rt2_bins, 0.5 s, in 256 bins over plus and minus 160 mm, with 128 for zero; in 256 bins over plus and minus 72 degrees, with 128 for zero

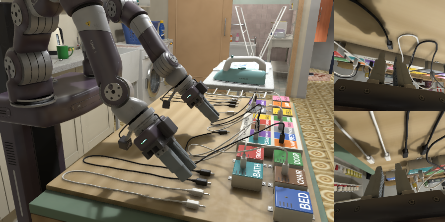R 567 -324 67, 71 -2 -71, 2 100 -1, 26. L 567 22 71, 70 8 -71, -12 99 0, 20. Base. Camera 701 -860 390, -30 90 -32, 95 32 0

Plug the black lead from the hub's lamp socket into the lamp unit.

0 137 127 102 128 128 127 186 136 125 124 128 128 153 237 128 128 128
